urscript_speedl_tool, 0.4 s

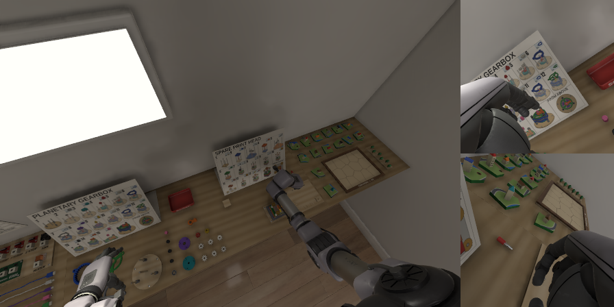R 340 902 356, 0 100 0, 94 0 34, 5, tips 15 32 109, 22 61 110, 5 44 74, -11 40 66, -27 37 59. L -380 691 -34, 0 100 0, 47 0 -88, 96, tips 15 12 123, 26 -105 124, 5 -106 125, -16 -106 122, -40 -102 103. Base. Head -28 58. Camera 962, 0 85 53, 100 0 0

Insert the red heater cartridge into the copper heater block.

speedl(in_tool([0.015, 0.001, 0.003, 0.00, 0.00, -0.01]), a=5) # right
rq_move(241) # right
set_thumb([0.000, 0.000, 0.000]) # right
set_index([0.000, 0.000, 0.000]) # right
set_middle([0.000, 0.000, 0.000]) # right
set_ring([0.000, 0.000, 0.000]) # right
set_little([0.000, 0.000, 0.000]) # right
speedl(in_tool([0.000, 0.000, 0.000, 0.00, 0.00, 0.00]), a=5) # left
rq_move(0) # left
set_thumb([0.000, 0.000, 0.000]) # left
set_index([0.000, 0.000, 0.000]) # left
set_middle([0.000, 0.000, 0.000]) # left
set_ring([0.000, 0.000, 0.000]) # left
set_little([0.000, 0.000, 0.000]) # left
set_base([0.000, 0.000, 0.000])
set_head([0.00, 0.00])
